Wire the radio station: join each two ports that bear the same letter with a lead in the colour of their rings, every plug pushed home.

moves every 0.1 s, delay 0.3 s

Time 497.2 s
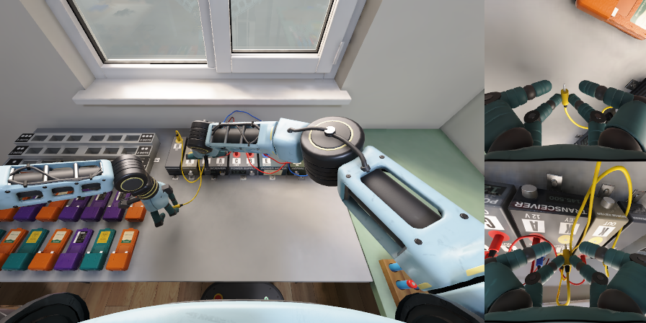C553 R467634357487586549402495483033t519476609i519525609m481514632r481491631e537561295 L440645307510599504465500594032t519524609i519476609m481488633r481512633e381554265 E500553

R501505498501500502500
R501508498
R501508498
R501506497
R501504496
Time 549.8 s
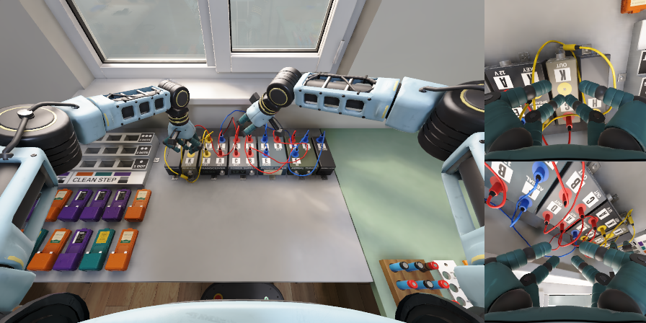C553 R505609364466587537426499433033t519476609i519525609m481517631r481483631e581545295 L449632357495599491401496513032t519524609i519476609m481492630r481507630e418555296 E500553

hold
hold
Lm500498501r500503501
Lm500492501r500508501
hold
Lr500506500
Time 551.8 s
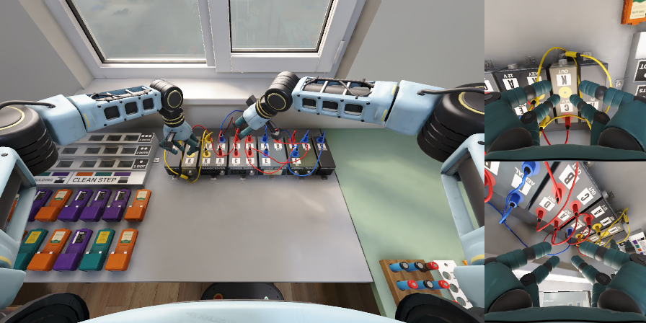C553 R501609362461584538429499429033t519476609i519525609m481517631r481483631e581546295 L448629352502600493400502508032t519524609i519476609m481484631r481515631e411552293 E500553

R482504490508488512500 L496506468508476470500
R482503490508488511500 L495510469508476470500
R482503490508488511500 L495515471508476470500
R480503490507488511500 L495519474508477471500
R478504489508487513500 L493525478507479474500
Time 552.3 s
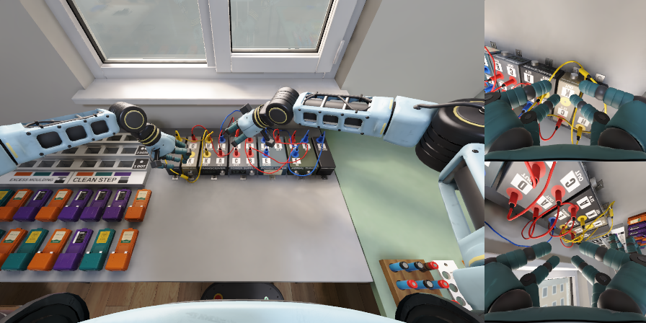C553 R493611359443573538442497419033t519476609i519525609m481517631r481483631e584551294 L447628340537592510409538481032t519524609i519476609m481484631r481515631e388553276 E500553

R475503488509486514500 L491531482506482478500
R476504488509487513500 L489534489504487486500
R478503489507489511500 L490533496503493493500
R484502492505493507500 L492525500
R489501494 L496516502
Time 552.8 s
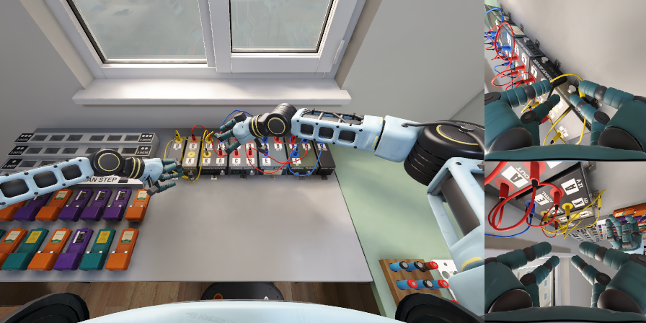C553 R483612355426558533458498409033t519476609i519525609m481517631r481483631e585561294 L445637332561572532437569464032t519524609i519476609m481484631r481515631e377559257 E500553

R495500495 L498509501
R497499496 L499504500500500500500
R499499497500500501500 L500502500
hold
hold
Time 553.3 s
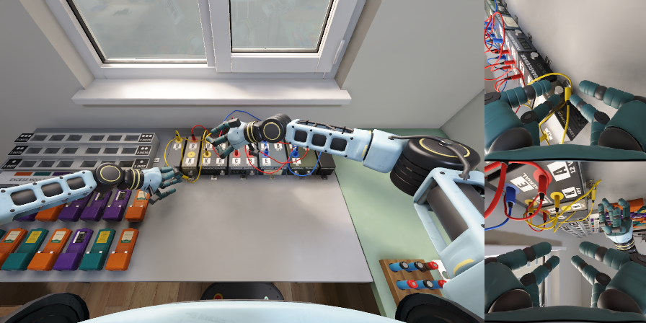C553 R477612352419550530465500406033t519476609i519525609m481517631r481483631e583568292 L443645332563569536442572463032t519524609i519476609m481484631r481515631e378564256 E500553

hold
hold
L500501501
L499503503
L499506506
L499507509
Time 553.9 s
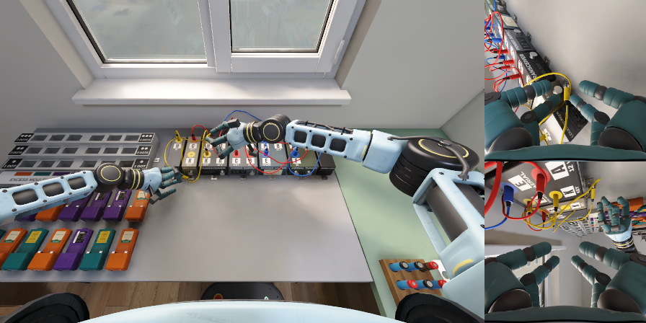C553 R477612352419550530465500406033t519476609i519525609m481517631r481483631e583569292 L442646332563569535442572463032t519524609i519476609m481484631r481515631e378565256 E500553

L498506511
L498505511
L499503509e505502509
L500502506
L500501504
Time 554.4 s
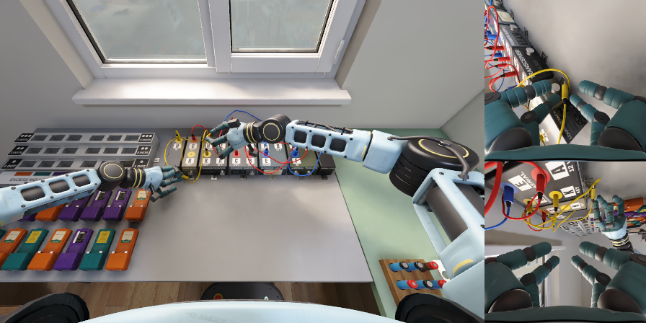C553 R477612352419550530465500406033t519476609i519525609m481517631r481483631e583569292 L441648335563569535442572463032t519524609i519476609m481484631r481515631e379567258 E500553

hold
hold
hold
hold
hold
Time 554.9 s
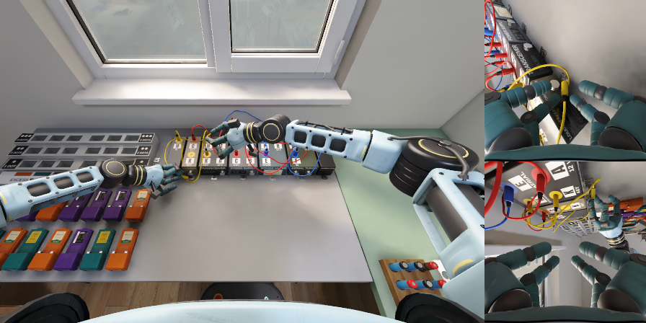C553 R477612352419550530465500406033t519476609i519525609m481517631r481483631e583569292 L441650338563569535442572463032t519524609i519476609m481484631r481515631e381568261 E500553

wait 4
L501500500
hold
hold
L500499500
hold
hold
hold
Lm500508500r500491499
Lm500509499
hold
Lm500506498r500495499
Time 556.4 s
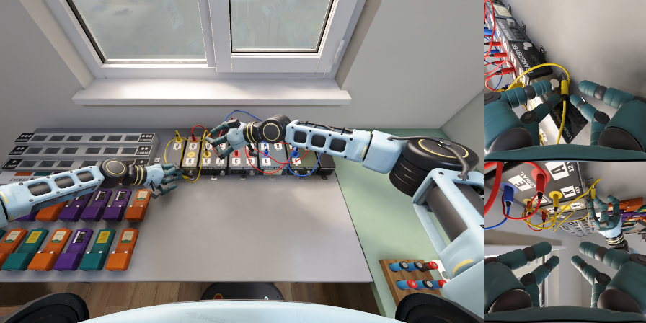C553 R477612352419550530465500406033t519476609i519525609m481517631r481483631e583569292 L441650338563569535442572463032t519524609i519476609m481485631r481515631e381568261 E500553

Lm500510496r500492498
Lm500513494r500489496
Lm500516492r500487495
Lm500519490r500485493
Lm500521489r500483492
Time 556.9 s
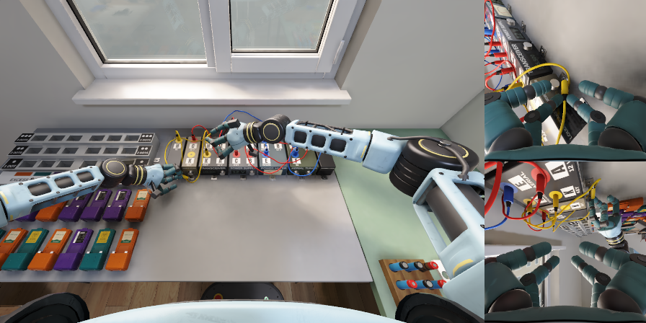C553 R477612352419550530465500406033t519476609i519525609m481517631r481483631e583569292 L441650338563569535442572463032t519524609i519476609m481490631r481509631e381568261 E500553

Lm500523488r500481490
hold
hold
L501496498
L500491497m500503499r500496498
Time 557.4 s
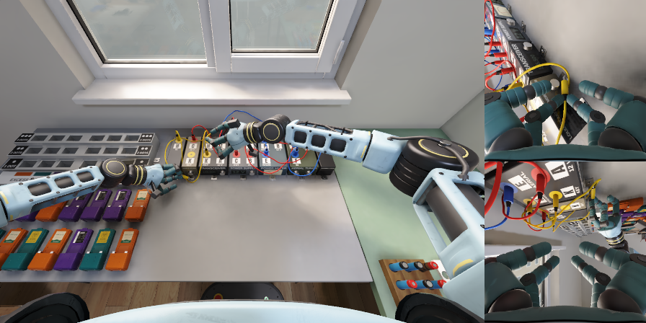C553 R477612352419550530465500406033t519476609i519525609m481517631r481483631e583569292 L441650338563569535442572463032t519524609i519476609m481491631r481509631e381568261 E500553

L500482496m500505498r500494497
L500473496501501502500m500507497r500491496
L501469498503506508500m500510495r500488494
L503469500506511514500m500513494r500485493
L504473502508514519500m500515492r500483491
